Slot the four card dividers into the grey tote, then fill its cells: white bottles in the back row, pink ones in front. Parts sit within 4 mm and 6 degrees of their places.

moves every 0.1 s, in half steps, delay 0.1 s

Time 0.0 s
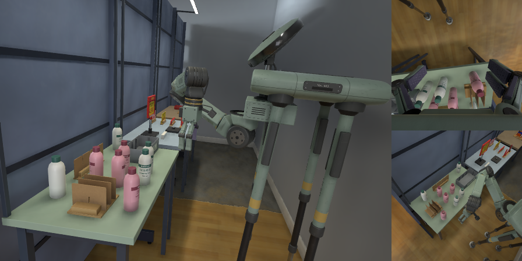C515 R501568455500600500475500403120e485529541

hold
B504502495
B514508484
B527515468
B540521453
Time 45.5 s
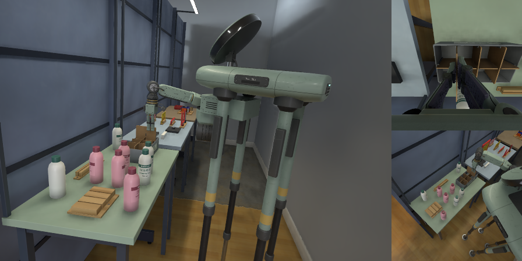C515 R441591590500600500489500401002e528551608

R500538500
R500552500
R502556499
R502552499
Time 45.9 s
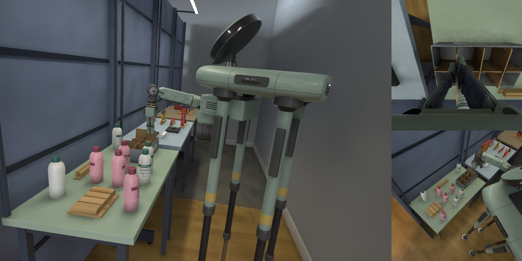C515 R441598590500600500489500401002e528554608

R500544500
R500530500
R500516500
R500506500
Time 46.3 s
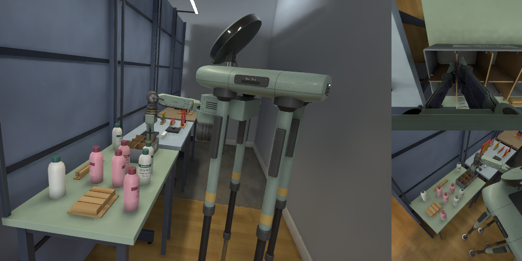C515 R441607590500600500489500401002e529558609

hold
hold
hold
hold
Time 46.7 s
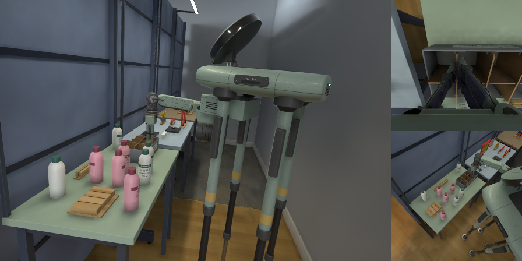C515 R441608590500600500489500401002e529559609

hold
hold
R500500500500500500513
R500498500
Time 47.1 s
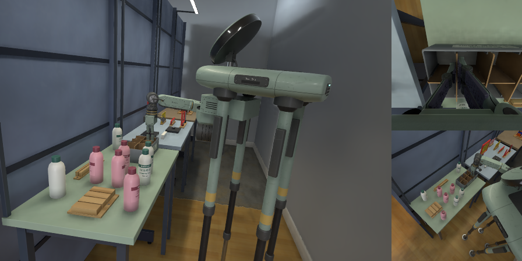C515 R441608590500600500489500401002e529559609

R500492500
R500484500
R499468498
R501452491
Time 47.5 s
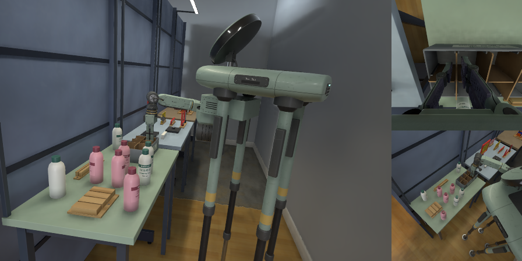C515 R441606590500600500489500401019e529558609

R505440462
R509438431500500500527
R511446407
R512458396
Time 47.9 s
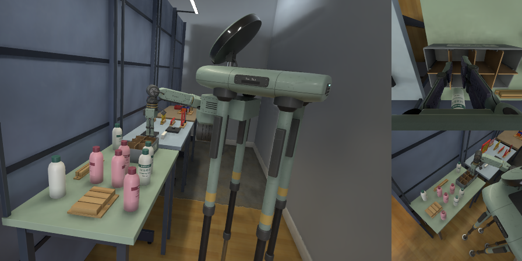C515 R442595583500600500489500401020e527552608

R514468391
R515472388e464458489
R515474388e459456487
R513474387e452454483
